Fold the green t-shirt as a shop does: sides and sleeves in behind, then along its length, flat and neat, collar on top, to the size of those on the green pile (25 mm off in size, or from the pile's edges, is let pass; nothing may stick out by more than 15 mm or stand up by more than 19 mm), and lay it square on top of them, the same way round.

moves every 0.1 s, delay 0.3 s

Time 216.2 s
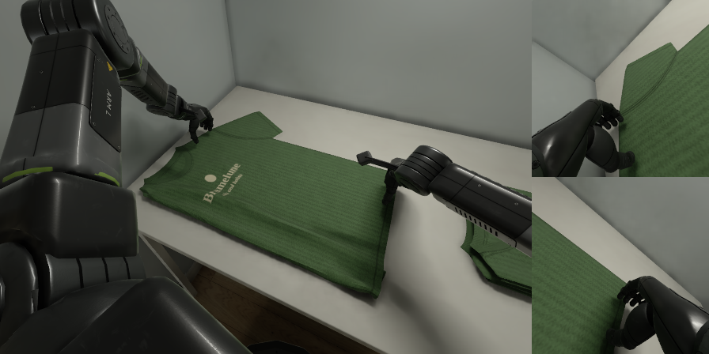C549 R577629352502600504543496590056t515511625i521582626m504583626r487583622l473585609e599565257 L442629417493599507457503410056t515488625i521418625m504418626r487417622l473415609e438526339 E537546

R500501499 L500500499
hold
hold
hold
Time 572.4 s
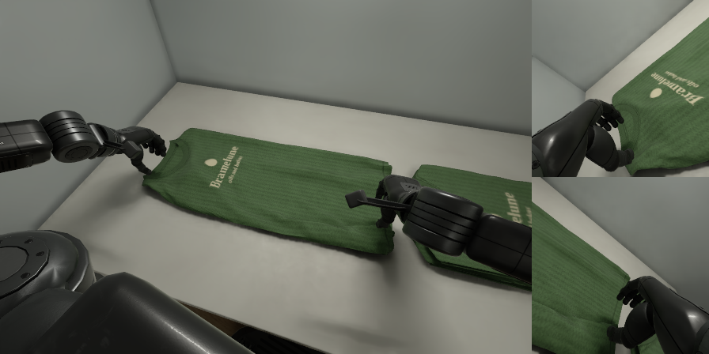C552 R561613322503599510529490595051t515514624i521580625m504580625r487581621l472582609e618566249 L425614361502600507471507404051t515486624i521420625m504420625r487420622l472418610e374538277 E529549

R511494534499500501500 L512493533
R510497530499500501500 L511496529
R509499527 L510498526500500501500
R509500525500500500500 L510499524
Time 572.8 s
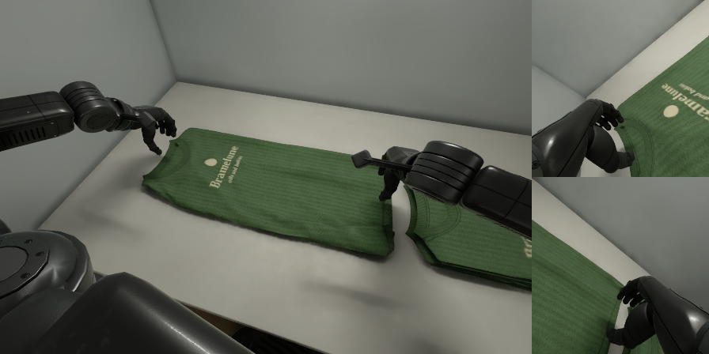C552 R565609336502600508529492595052t515513624i521580625m504580625r487581621l472583609e615562254 L430610375502600505471506404052t515487624i521420625m504420625r487420622l472418610e378543289 E529549

R509500525500500500500 L510501524
R509501525499500500500e488496513 L509501524
R509503524e487497514 L509502523500500500500
R508504523e487499513 L509504521
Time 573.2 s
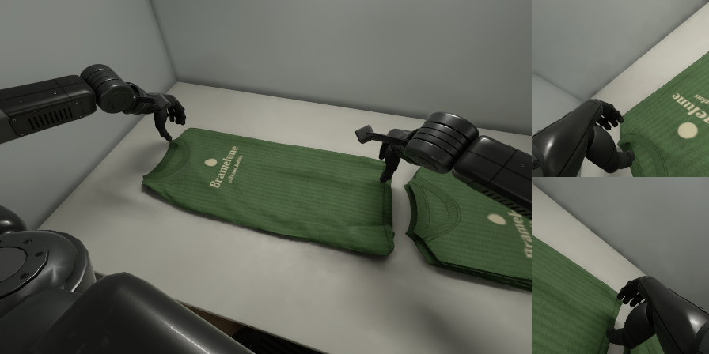C552 R568609348501600506529494596052t515513624i521580625m504580625r487581621l472583609e610562259 L434610386502600504471505404052t515487624i521420625m504420625r487420622l472418610e382548298 E529549

R507506522499500501500 L509506520
R507507522 L508506520500500501500
R507508520 L507507518
R504506512 L505505511
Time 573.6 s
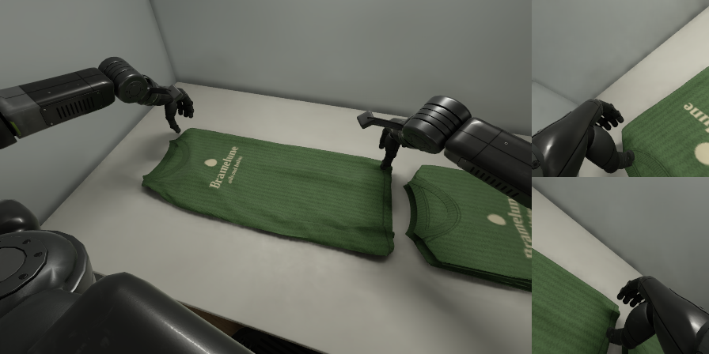C552 R572611358501600505529495596052t515513624i521580625m504580625r487581621l472583609e605561264 L438612395502600504471504404052t515487624i521420625m504420625r487420622l472418610e388552306 E529549

hold
hold
R501498498
hold
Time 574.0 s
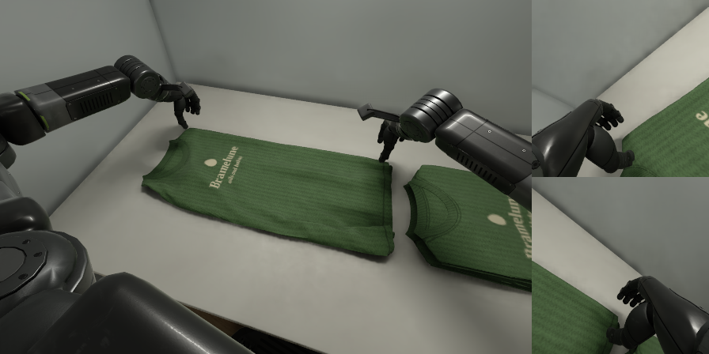C552 R573614365500600503529497596052t515513624i521580625m504580625r487581621l472583609e601563267 L440615402501600503471503404052t515487624i521420625m504420625r487420622l472418610e391554310 E529549

hold
R501502499 L501502500
R501506499 L501505500
R502510499499501500500 L501509501
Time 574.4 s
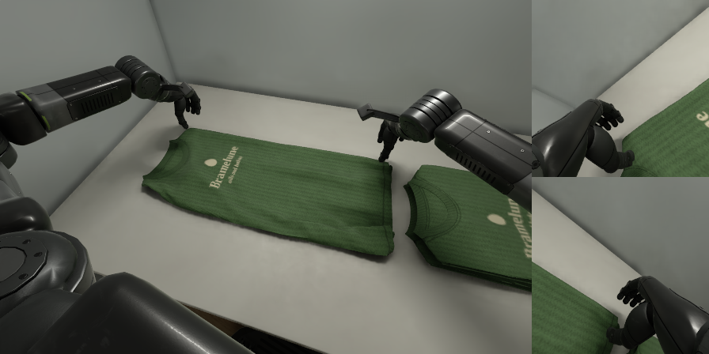C552 R574614365501600504529496596052t515513624i521580625m504580625r487581621l472583609e601563267 L440615402501600504471504404052t515487624i521420625m504420625r487420622l472418610e391554311 E529549

R502514500 L500512501499500500500
R502518500 L500517501
R503521500 L501519502
R503519500 L501518502
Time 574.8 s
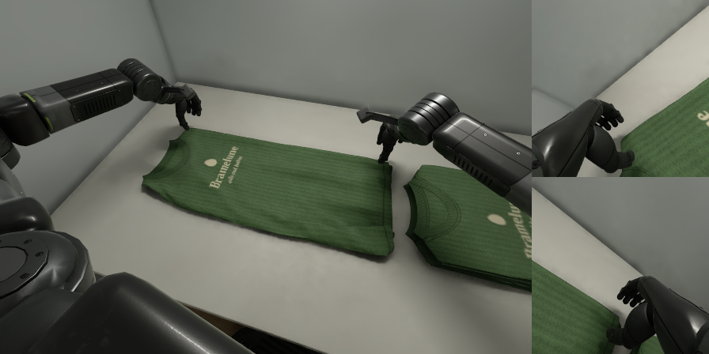C552 R574617365501600503529497596052t515513624i521580625m504580625r487581621l472583609e600565268 L440618402501600504471504404052t515487624i521420625m504420625r487420622l472418610e392555312 E529549

R503517500 L501514501
R502512500500500500500 L500510500
R501508499 L501507500
R501504499
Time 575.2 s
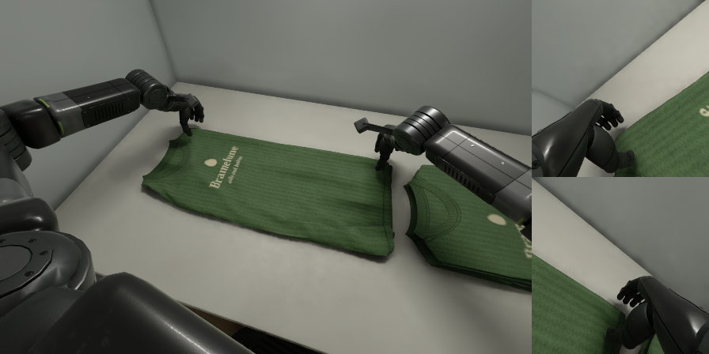C552 R575626366501600503529497596052t515513624i521580625m504580625r487581621l472583609e598569268 L440626403501600503471503404052t515487624i521420625m504420625r487420622l472418610e394558313 E529549

Re499497502
L500498499
hold
hold
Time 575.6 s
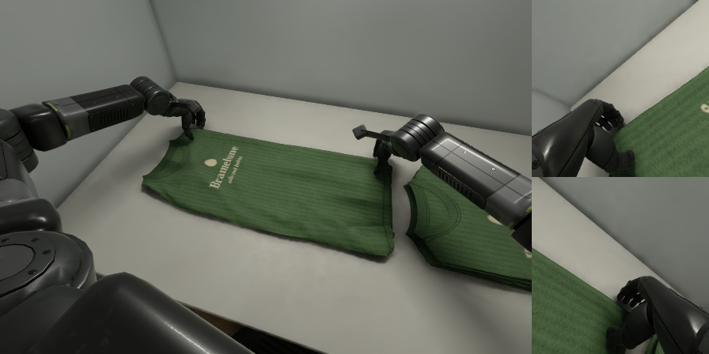C552 R576629366501600503529497596052t515513624i521580625m504580625r487581621l472583609e598570268 L440629404501600503471503404052t515487624i521420625m504420625r487420622l472418610e395559314 E529549

hold
hold
R500499498 L500498498
hold
L500498498
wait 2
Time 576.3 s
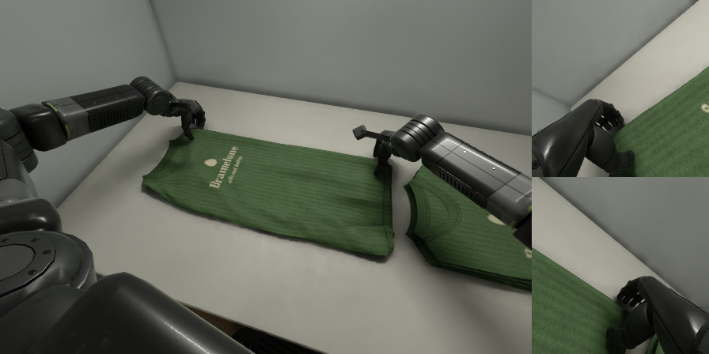C552 R575629366501600503529497596052t515513624i521580625m504580625r487581621l472583609e598569268 L440629404501600503471503404052t515487624i521420625m504420625r487420622l472418610e395558314 E529549

hold
R500501499 L501501499
R500502499 L501502499
R500503499 L501503498
R500503499 L500502499
R500503499 L500503499
R500503499 L500503499
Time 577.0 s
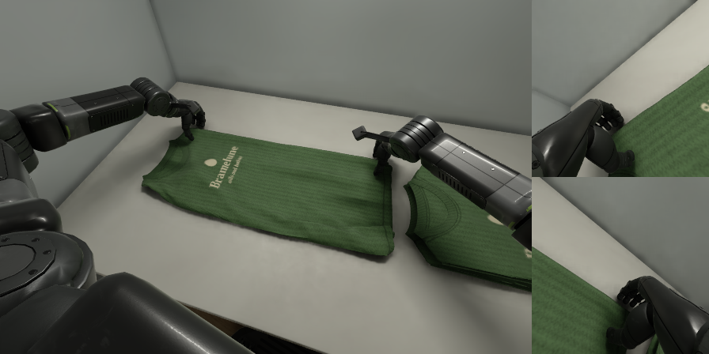C552 R575630366501600503529497596052t515513624i521580625m504580625r487581621l472583609e598570268 L440630404501600503471503404052t515487624i521420625m504420625r487420622l472418610e395559314 E529549

R501503499 L501503499
L501504499
Lt500499501
R500503499
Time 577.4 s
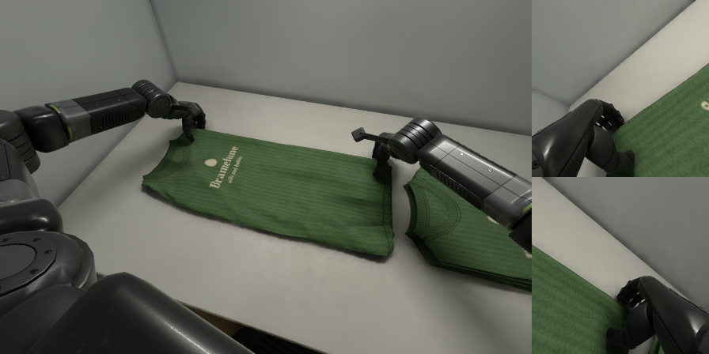C552 R575631366501600503529497596052t514513624i521580625m504580625r487581621l472583609e597570268 L440631404501600503471503404052t515487624i521420625m504420625r487420622l472418610e396559315 E529549

Rt501501500
R500504499
hold
hold
hold
